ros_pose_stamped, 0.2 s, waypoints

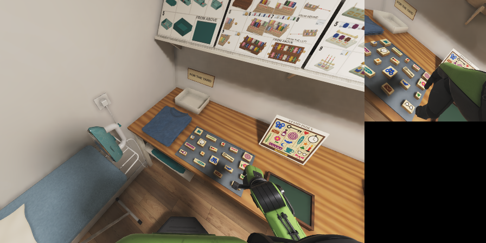R 328 -275 203, 3 0 -100, 91 -42 2, 29, tips 15 16 124, 15 76 125, 6 44 75, -10 40 66. Base. Head 1 49. Camera 128 1 829, 66 1 -75, 2 -100 0
pose: {position: {x: 0.3276, y: -0.2752, z: 0.2030}, orientation: {x: 0.844, y: 0.537, z: 0.012, w: 0.006}}
gripper: {position: 0.0286}
thumb: {thumb_x: 0.0149, thumb_y: 0.0165, thumb_z: 0.1243}
index: {index_x: 0.0148, index_y: 0.0763, index_z: 0.1251}
middle: {middle_x: 0.0060, middle_y: 0.0438, middle_z: 0.0745}
ring: {ring_x: -0.0100, ring_y: 0.0405, ring_z: 0.0663}
base: {forward: 0.0000, left: 0.0000, turn_left: 0.000}
head: {pan: 0.022, tilt: 0.851}

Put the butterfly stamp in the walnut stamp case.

pose: {position: {x: 0.3273, y: -0.2760, z: 0.2026}, orientation: {x: 0.845, y: 0.534, z: 0.010, w: 0.009}}
gripper: {position: 0.0284}
thumb: {thumb_x: 0.0152, thumb_y: 0.0161, thumb_z: 0.1242}
index: {index_x: 0.0146, index_y: 0.0764, index_z: 0.1251}
middle: {middle_x: 0.0059, middle_y: 0.0438, middle_z: 0.0747}
ring: {ring_x: -0.0100, ring_y: 0.0404, ring_z: 0.0653}
base: {forward: 0.0000, left: 0.0000, turn_left: 0.223}
